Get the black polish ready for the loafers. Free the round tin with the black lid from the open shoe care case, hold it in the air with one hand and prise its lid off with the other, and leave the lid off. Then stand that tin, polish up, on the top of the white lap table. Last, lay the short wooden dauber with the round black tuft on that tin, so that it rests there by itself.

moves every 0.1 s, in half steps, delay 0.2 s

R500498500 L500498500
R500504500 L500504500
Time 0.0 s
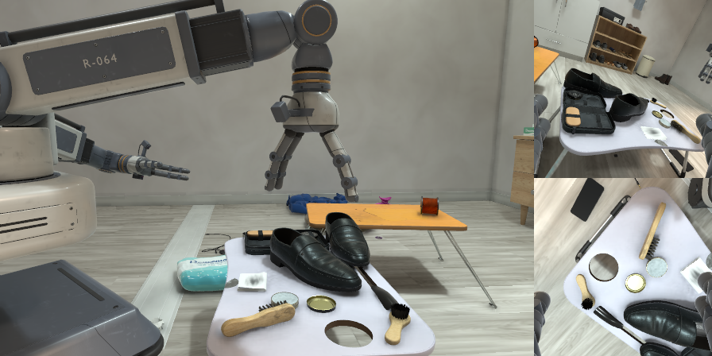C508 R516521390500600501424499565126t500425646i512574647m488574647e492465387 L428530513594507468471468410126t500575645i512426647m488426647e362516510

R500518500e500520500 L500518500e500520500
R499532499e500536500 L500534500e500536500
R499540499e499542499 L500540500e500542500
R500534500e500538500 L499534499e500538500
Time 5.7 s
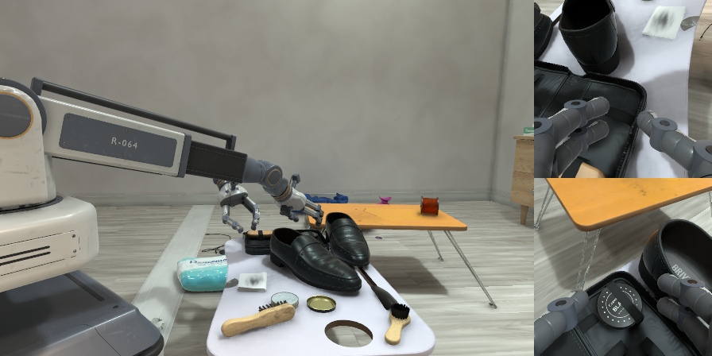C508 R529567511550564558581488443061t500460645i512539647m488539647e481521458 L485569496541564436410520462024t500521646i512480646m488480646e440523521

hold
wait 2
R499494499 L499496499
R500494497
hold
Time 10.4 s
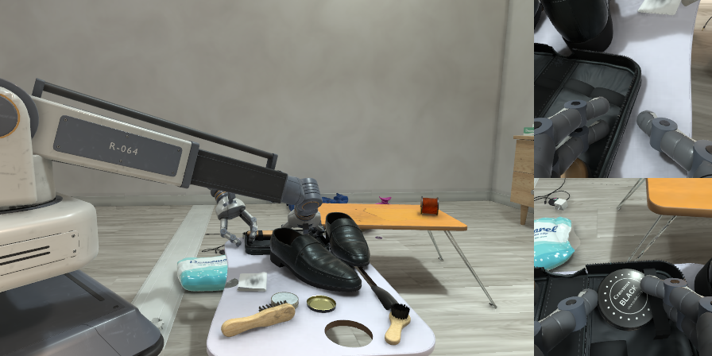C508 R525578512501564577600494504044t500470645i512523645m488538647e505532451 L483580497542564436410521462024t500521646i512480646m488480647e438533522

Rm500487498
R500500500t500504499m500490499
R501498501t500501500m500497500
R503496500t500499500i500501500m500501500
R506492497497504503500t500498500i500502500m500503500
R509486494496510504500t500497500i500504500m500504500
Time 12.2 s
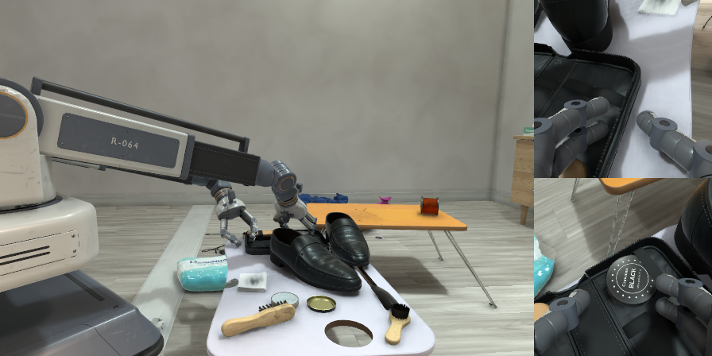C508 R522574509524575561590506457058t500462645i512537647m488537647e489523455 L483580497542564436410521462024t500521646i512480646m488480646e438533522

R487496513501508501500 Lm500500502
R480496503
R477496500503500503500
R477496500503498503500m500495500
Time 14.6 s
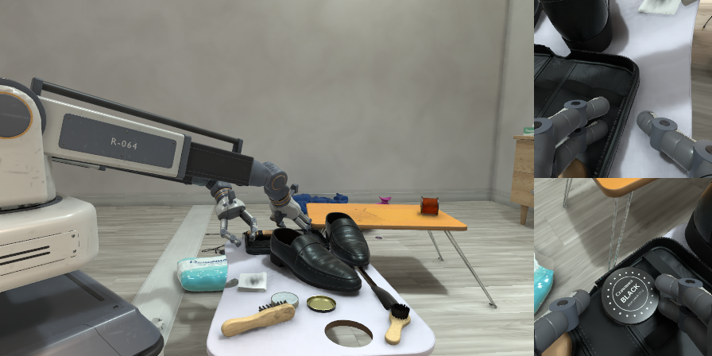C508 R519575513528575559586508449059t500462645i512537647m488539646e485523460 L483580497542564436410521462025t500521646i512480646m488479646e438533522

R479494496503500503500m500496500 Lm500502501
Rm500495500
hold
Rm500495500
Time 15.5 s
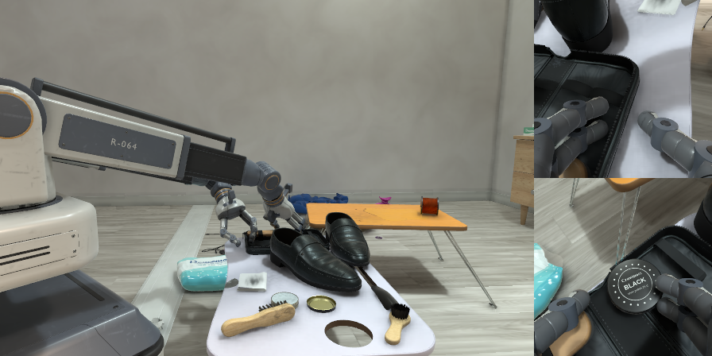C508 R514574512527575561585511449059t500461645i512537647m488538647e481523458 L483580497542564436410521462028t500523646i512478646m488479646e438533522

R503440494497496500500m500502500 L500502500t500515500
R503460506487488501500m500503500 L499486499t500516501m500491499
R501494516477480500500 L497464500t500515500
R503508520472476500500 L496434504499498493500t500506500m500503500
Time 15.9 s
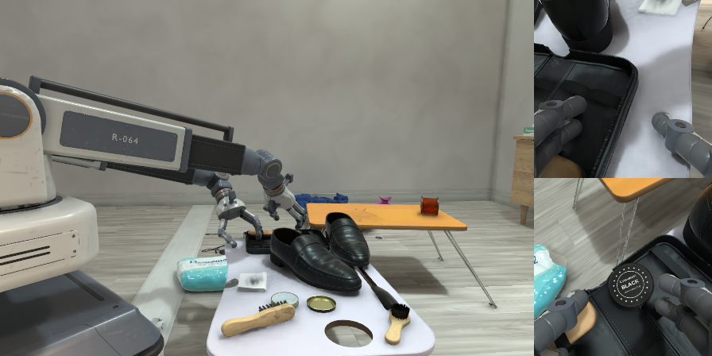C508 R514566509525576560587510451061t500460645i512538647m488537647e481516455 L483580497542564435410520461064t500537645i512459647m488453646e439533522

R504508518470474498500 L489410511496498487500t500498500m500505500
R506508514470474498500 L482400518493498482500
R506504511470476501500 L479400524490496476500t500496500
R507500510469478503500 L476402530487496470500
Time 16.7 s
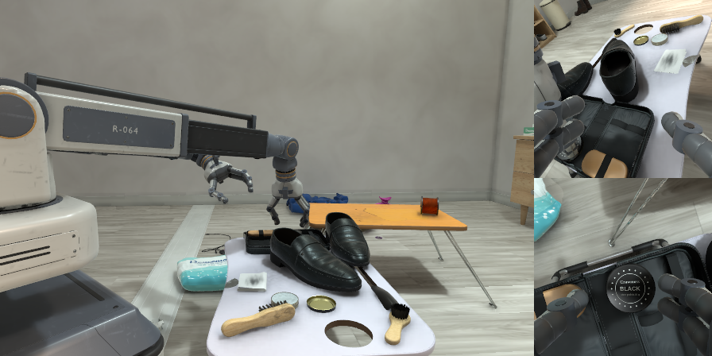C508 R516568514509596527599496484061t500460645i512539647m488539647e494508478 L477544505559543432420538454069t500543645i512458646m488457646e424513528

R508488503482488501500 L473428532486496466500
R504492501489494500500 L473438532485494465500
L473448532485494465500
L473456532486496466500
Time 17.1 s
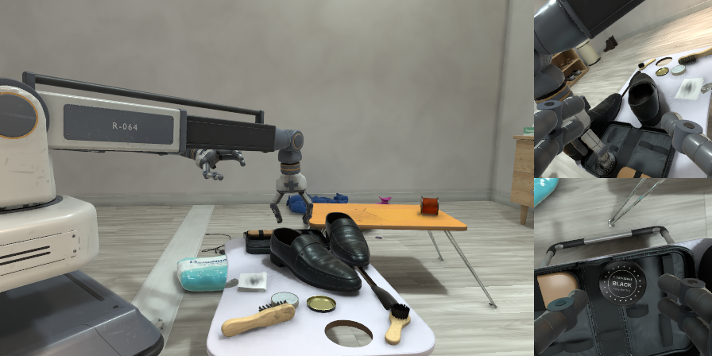C508 R518567515505599511600495496061t500460645i512539647m488539647e499505488 L471527513570520431433552447069t500543645i512458646m488457646e414510535

L473462532486496466500
L476472532485496465500
L476482532485496465500
L474492531485496467500
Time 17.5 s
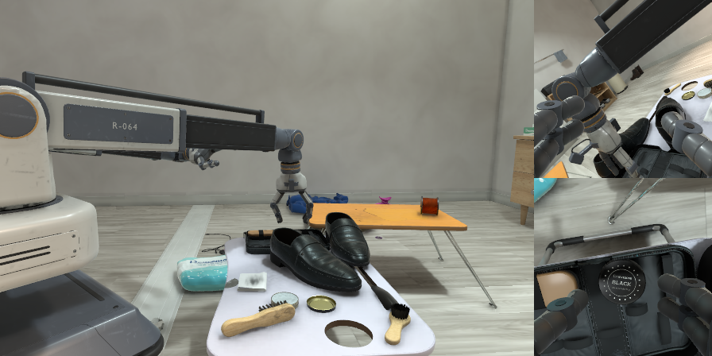C508 R518567515505599510600495497061t500460645i512539647m488539647e499504490 L466518520574494433450561438069t500543645i512458646m488457646e407515540

L474496531486494469500
L480500525490496473500
L486502517492498480500
L493502507
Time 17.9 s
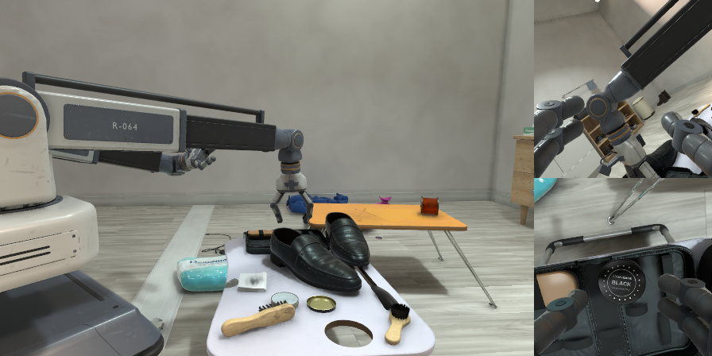C508 R518567515505599510600495497061t500460645i512539647m488539647e499504489 L461516527572469438467564430069t500543645i512458646m488457646e403526545

L499498501499500496500
hold
L499498499
hold
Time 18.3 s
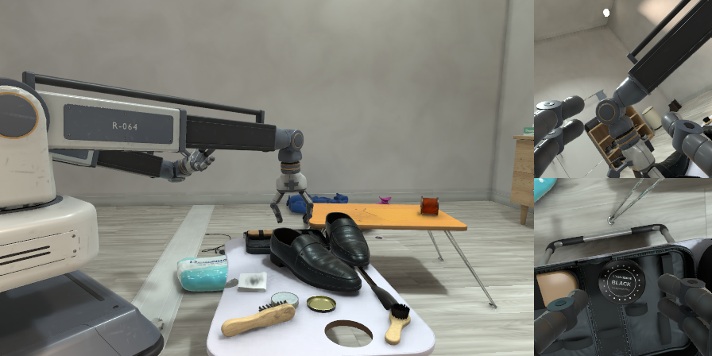C508 R518567515505599510600495497061t500460645i512539647m488539647e499504489 L459516529570462439472564428069t500543645i512458646m488457646e403531546

hold
R497504500501508499500
R497514500503518494500
R494522500504526493500
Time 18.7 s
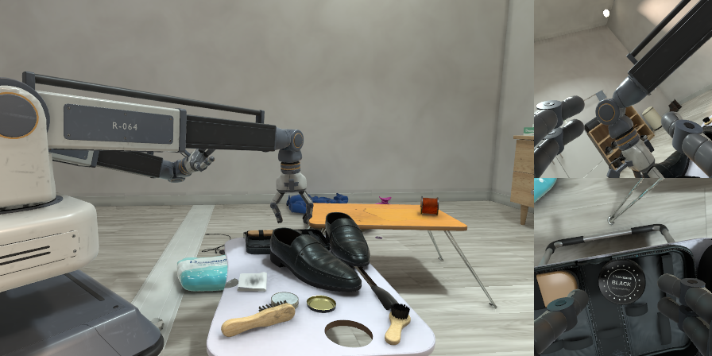C508 R518567515505599510600495496062t500460645i512539647m488539647e499504489 L459516529570462439472564428069t500543645i512458646m488457646e403531546

R493526501504530493500
R496526501504526493500
R497524500503518494500
R500522500
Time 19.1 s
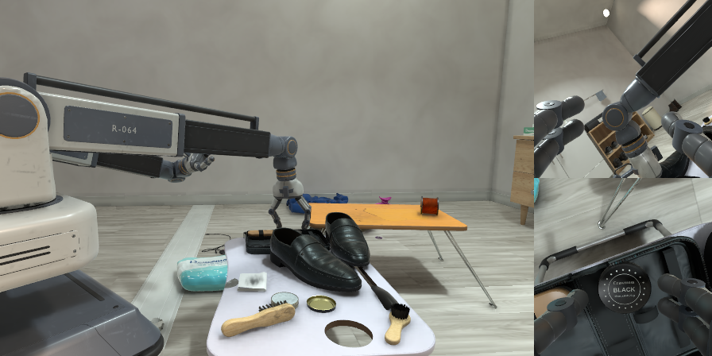C508 R517572515512599511597491476062t500460645i512539647m488539647e495509489 L459516529570462439472564428069t500543645i512458646m488457646e403531546

R500522500
R501514499500502500500
hold
hold
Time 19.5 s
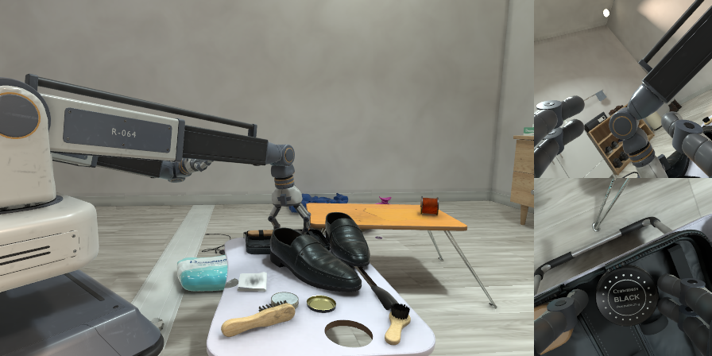C508 R517578515514598511595489471062t500460645i512539647m488539647e493514489 L459516529570462439472564428069t500543645i512458646m488457646e403531546

R500496500
hold
hold
hold
R499496501
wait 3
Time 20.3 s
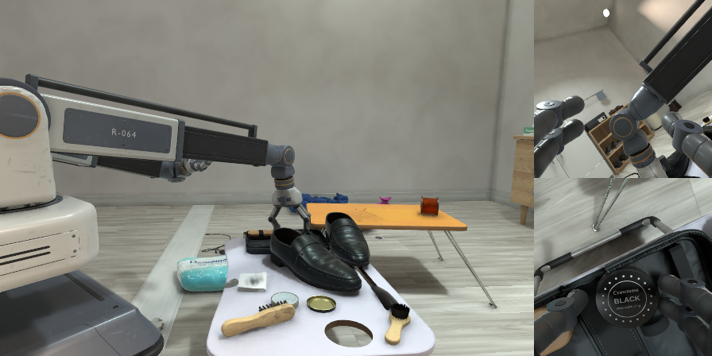C508 R517578515514598511595490470062t500460645i512539647m488539647e493514489 L459516529570462439472564428069t500543645i512458646m488457646e403531546

Rt500505500i500495500m500495500
hold
Rt500505500i500495500m500495500
Rt500505500i500495500m500495500
Rt500501500i500495500m500499500
Rt500503500i500498500m500498500
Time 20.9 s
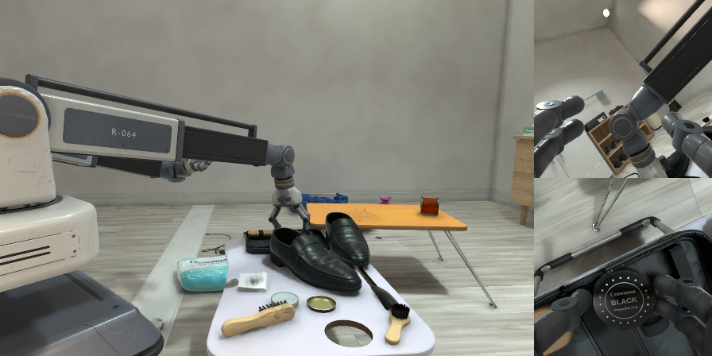C508 R517578515514598511595490470053t500465646i512534647m488535647e493514489 L459516529570462439472564428069t500543645i512458646m488457646e403531546

Rt500509498i500494499m500493499
Rt500516497i500490498m500488498
Rt500518496i500488497m500486497
Rt500518496i500486497m500485497
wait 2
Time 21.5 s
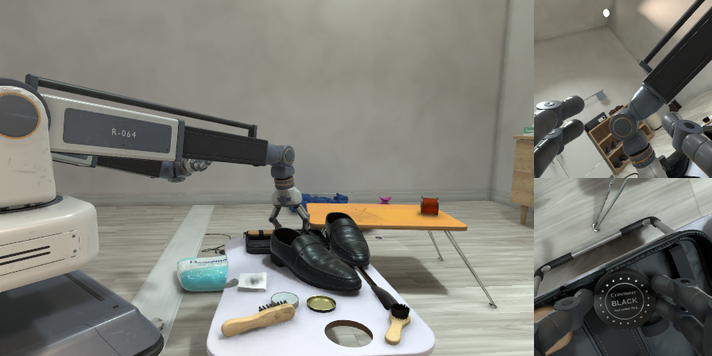C508 R517578515514598511595490470050t500467645i512532647m488534647e493514489 L459516529570462439472564428069t500543645i512458646m488457646e403531546

R500478500
R499460499500498500500
R490446499504496504500
R480442500511494511500
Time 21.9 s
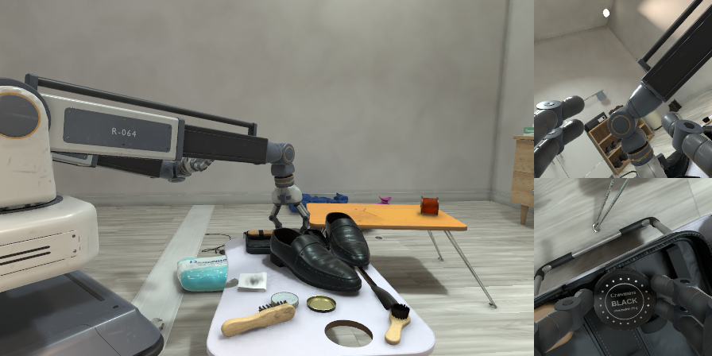C508 R517575515514598511595490470049t500467645i512532646m488534647e493513489 L459516529570462439472564428069t500543645i512458646m488457646e403531546

R469436500517492520500
R459436501521490524500
R456436501523488526500
R456436501523488526500
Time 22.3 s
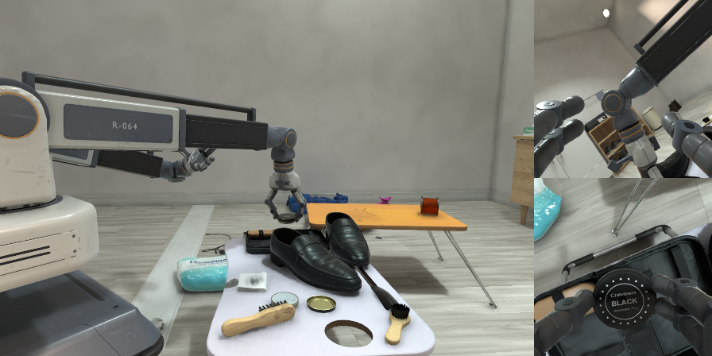C508 R512563516503598521597502475049t500467645i512532646m488534647e494503485 L459516529570462439472564428069t500543645i512458646m488457646e403531546

R456436501524488527500
R456436501524488527500
R456436501524488527500
R456438501524488527500
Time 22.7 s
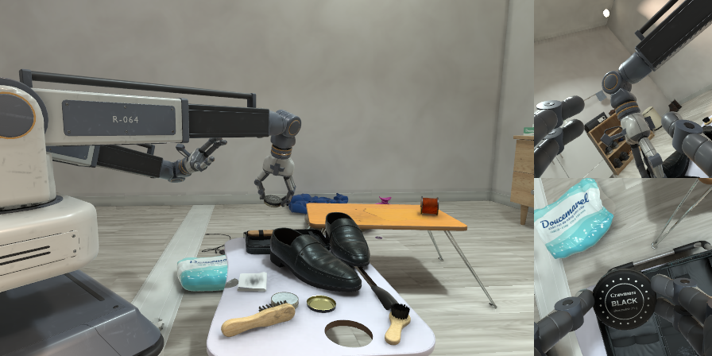C508 R502549516483591537596524486049t500467645i512532646m488534647e495494477 L459516529570462439472564428069t500543645i512458646m488457646e403531546

R456438501524488527500
R455438503524488527500
R455438503524488527500
R456438501524488527500
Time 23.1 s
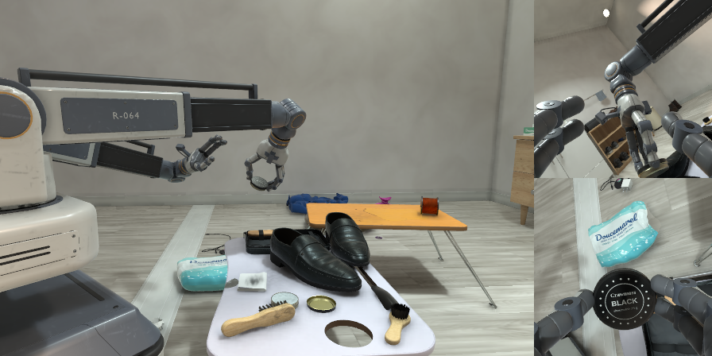C508 R492536517462578550590543500049t500467645i512532646m488534647e497489470 L459516529570462439472564428069t500543645i512458646m488457646e403531546

R456438501523488526500
R455438503523488526500
R455438503525488526500
R455440503525488526500
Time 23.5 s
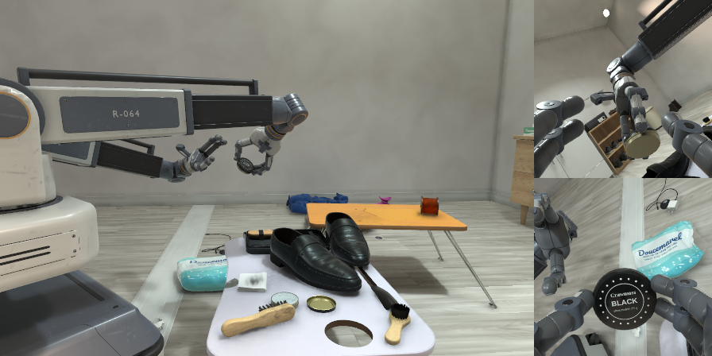C508 R482522518444560557580558517049t500467645i512532646m488534647e497487466 L459516529570462439472564428069t500543645i512458646m488457646e403531546

R463450503518490521500
R475464503513494516500
R486480500508496509500
hold
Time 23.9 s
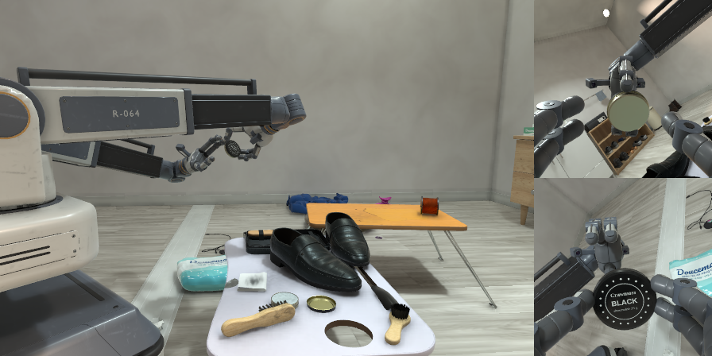C508 R473510519431541560568566532049t500467645i512532646m488534647e497487465 L459516529570462439472564428069t500543645i512458646m488457646e403531546

hold
hold
hold
L516496484496494499500t500497500i500502500m500503500
L531494472493490496500t500495500i500503500m500504500
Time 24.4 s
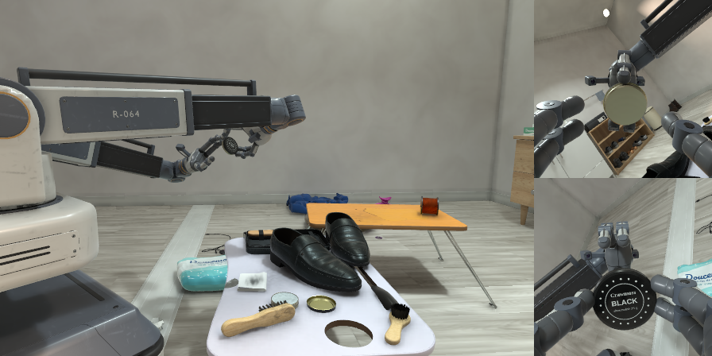C508 R472509519430537560565567535049t500467645i512532646m488534647e496488465 L459516529570462439472564428069t500543645i512458646m488457646e403531546

L534492466493490496500t500498500i500502500m500503500
L534490469493492496500t500494500i500505500m500505500
L528488475t500501500i500501500m500501500
L521488482
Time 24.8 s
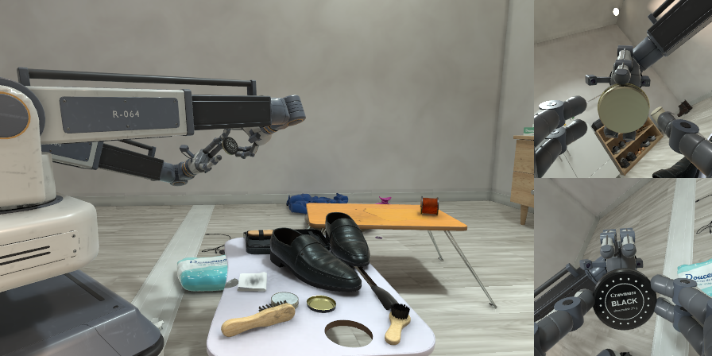C508 R472509519430537560565567534049t500467645i512532646m488534647e496488465 L465515524573458445478561424063t500540645i512460646m488460646e406532539

L511490492
Li500499500m500499500
hold
L499498499
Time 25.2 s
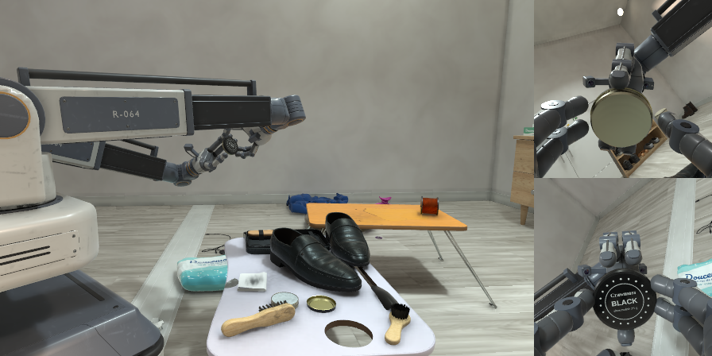C508 R472509519430537560565567534049t500467645i512532646m488534647e496488465 L469514521573457447479560423062t500540645i512461646m488462646e410532534

Lt500496500i500504500m500504500
Lt500495500i500505500m500505500
Lt500495500i500505500
Lt500495500i500505500m500505500
Lt500495500i500505500m500505500
Lt500495500i500505500m500500501
Lt500495499m500503499
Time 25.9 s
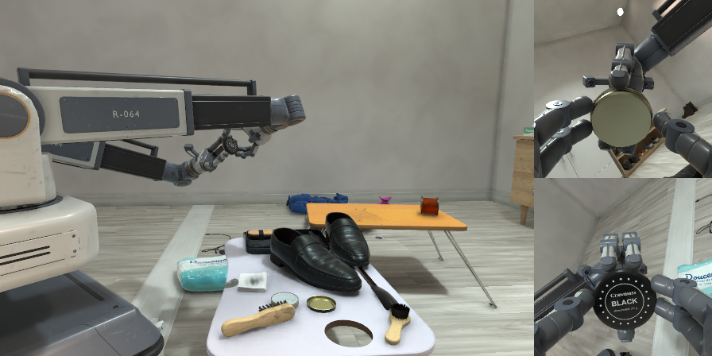C508 R472509519430537560565567534049t500467645i512532646m488534647e496488465 L469514521573457447479560423051t500535645i512466647m488466646e410532534

Lt500495499i500504499m500505499
Lt500494499i500505499m500506499
Lt500494499i500506499
Lt500493499i500507499m500506500
Lt500492498m500507499
Lt500491498i500508499m500508499
Rt500519495i500486497m500484497 Lt500490498m500509499
R501494499t500520494i500485497m500483496 Lt500489498i500510498m500509498
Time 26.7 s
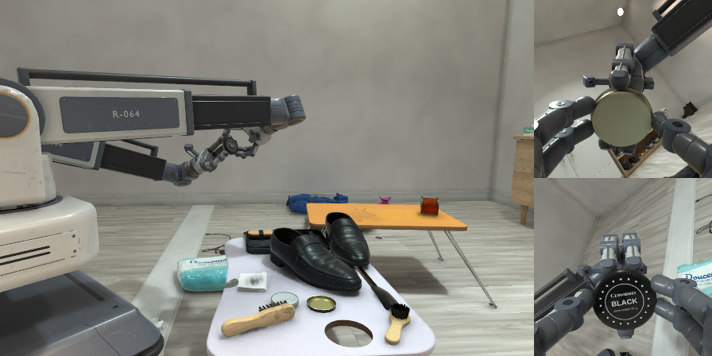C508 R472509519430537560566567534049t500467645i512532646m488534647e496488465 L469514521573457447479560423048t500533645i512468647m488467647e410532534

R504494496
R506492494m500482496 Lt500487497i500511498m500510498
R507492493
R509492492 L497498500t500486496i500512497m500512497
R511490492
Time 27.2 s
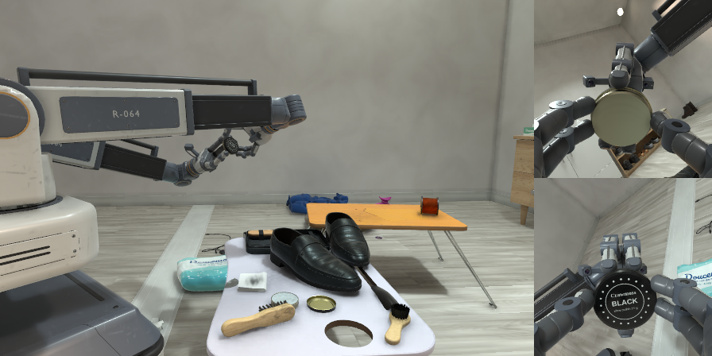C508 R472509518430537560565567535049t500467645i512532646m488534647e497487465 L470514520573457447479560423047t500532645i512468647m488468646e410532534

R516488487 Lt500484496i500513497m500513498
R514488489
R507492493 Lt500482495i500514497m500514497
hold
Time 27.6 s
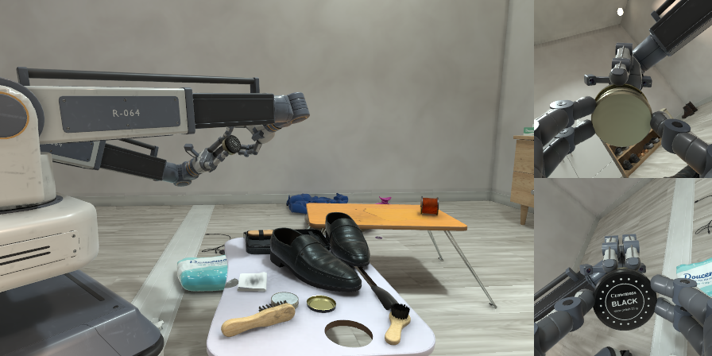C508 R475507517430537561566567534049t500467645i512532646m488534647e499486463 L469514521573457447479560423047t500532645i512469646m488468646e410532534

R499498499 Lt500480495i500515497m500515497
Lt500479494i500516496
Li500517496m500516496
Lt500478494m500517496
Lt500477493i500518496m500518496
R499498499
Lt500476492i500520495m500519495
Lt500475492m500520495
Lt500474491i500521494
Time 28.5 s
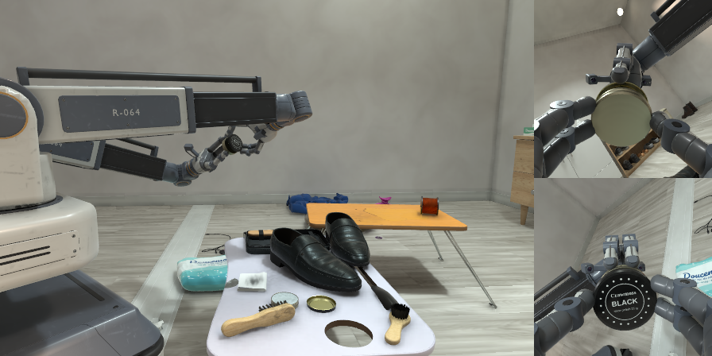C508 R476507516430537560565567534049t500467645i512532646m488534647e500486463 L469514521573457447479560423046t500532645i512469646m488469646e410532534

hold
R507496493 Lt500472491i500522494m500522494
R520494483499500499500
R530508476494498491500
R535534476486494480500
R537552477483492472500
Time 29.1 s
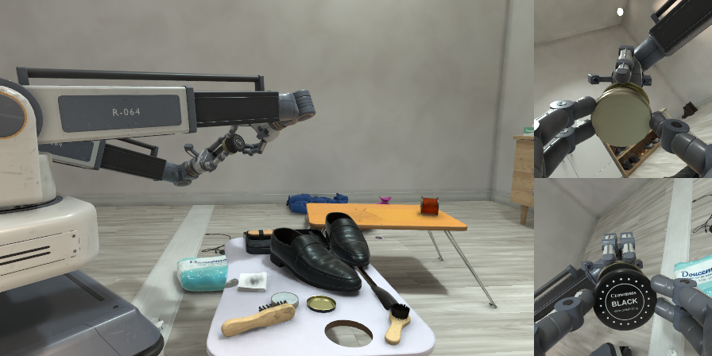C508 R478507514430539560566567534049t500467645i512532646m488534647e501485461 L469514521573457447479560423046t500531645i512469646m488469646e410532534

R535560479480492469500
R535562479480492469500
R535562479480492469500
R537562480480492469500
